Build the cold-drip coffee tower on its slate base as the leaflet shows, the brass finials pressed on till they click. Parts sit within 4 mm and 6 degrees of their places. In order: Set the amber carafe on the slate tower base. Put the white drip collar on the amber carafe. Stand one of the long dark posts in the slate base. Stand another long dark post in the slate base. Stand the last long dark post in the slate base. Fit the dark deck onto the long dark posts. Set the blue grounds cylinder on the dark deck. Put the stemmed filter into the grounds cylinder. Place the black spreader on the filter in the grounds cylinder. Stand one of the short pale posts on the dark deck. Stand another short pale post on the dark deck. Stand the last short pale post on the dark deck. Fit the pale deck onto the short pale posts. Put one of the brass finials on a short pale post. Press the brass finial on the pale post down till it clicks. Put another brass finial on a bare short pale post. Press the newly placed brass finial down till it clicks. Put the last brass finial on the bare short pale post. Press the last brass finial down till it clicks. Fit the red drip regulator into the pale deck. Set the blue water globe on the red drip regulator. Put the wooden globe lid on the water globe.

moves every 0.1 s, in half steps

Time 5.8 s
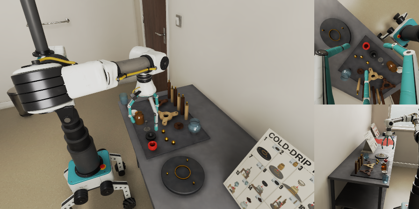C535 R486632412500600499450501587122t500433700i559534700m441534700e437545340

R446530645502452501500t500511500i490495500m510495500
R446530645502452501500t500511500i490495500m510495500
R448530644503452500500t500511500i490494500m510495500e584444615
R448530644503454500500t500512500i490494500m510494500e583454622
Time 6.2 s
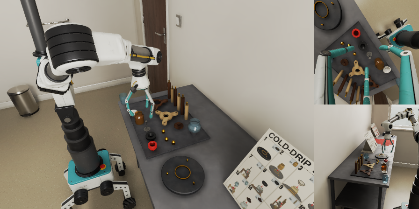C535 R477638437500600498428502569089t500450700i545526700m455526700e450531358

R446532643503454500500t500505500i490494500m510494500e583468629
R449540639502456501500t500509499i489493499m512493499e589494624
R450548635502458501500t500501500i499499500m501499500e596532619
R458562616503466503500t500505499i494497499m506497499e593558598
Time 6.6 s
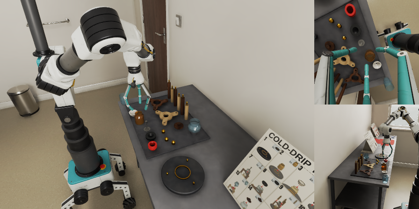C535 R469644458500600498414501550070t500458699i536520699m465520699e464527380

R466572591504476501500t500499500i502501500m498501500e578564584
R477570559503486500500i501501500e562564554
R483560533t500499501e546564526
R491542514
